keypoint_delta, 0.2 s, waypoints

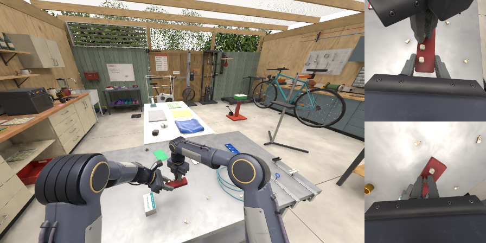R -23 571 475, -2 100 0, 83 1 -55, 11. L -67 592 451, 67 70 25, 34 0 -94, 40. Base. Camera 691, 0 43 90, 100 0 0

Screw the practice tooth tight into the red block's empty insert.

R499500500514500506489499494 L499499499497499511504499492
